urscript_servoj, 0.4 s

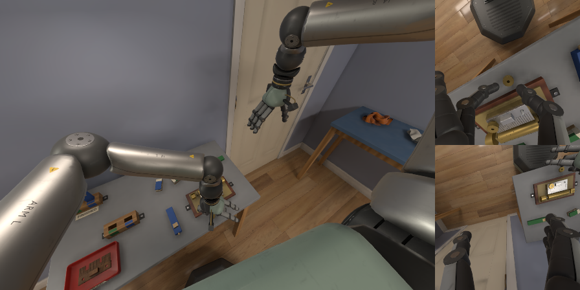R joints -29 135 31 103 -73 36 42, 502 -379 349, 0 0 -100, 0 100 0, 126, tips 0 -75 145, 23 74 147, 0 74 147, -23 74 147. L joints 88 -6 -111 102 -70 -6 82, 351 -86 50, 0 0 -100, 41 91 0, 29, tips 0 25 145, 23 -102 129, 0 -22 147, -23 -103 129. Torso joints 788. Base. Camera 131 -30 697, 66 -24 -71, -34 -94 0
servoj([-0.5056, 2.3624, 0.5380, 1.7980, -1.2720, 0.6222, 0.7353]) # right
rq_move(0) # right
set_thumb([0.000, -0.075, 0.145]) # right
set_index([0.023, 0.074, 0.147]) # right
set_middle([0.000, 0.074, 0.147]) # right
set_ring([-0.023, 0.074, 0.147]) # right
servoj([1.5366, -0.1009, -1.9354, 1.7773, -1.2238, -0.1085, 1.4387]) # left
rq_move(196) # left
set_thumb([0.000, 0.025, 0.145]) # left
set_index([0.023, -0.102, 0.129]) # left
set_middle([0.000, -0.022, 0.147]) # left
set_ring([-0.023, -0.103, 0.129]) # left
set_torso([0.788])
set_base([0.000, 0.000, 0.0000])

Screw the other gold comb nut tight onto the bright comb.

servoj([-0.5037, 2.3640, 0.5383, 1.7962, -1.2737, 0.6246, 0.7342]) # right
servoj([1.5324, -0.0990, -1.9388, 1.7755, -1.2193, -0.1136, 1.4365]) # left
set_thumb([0.000, 0.024, 0.144]) # left
set_middle([0.000, -0.023, 0.147]) # left
set_base([0.000, 0.000, 0.0001])
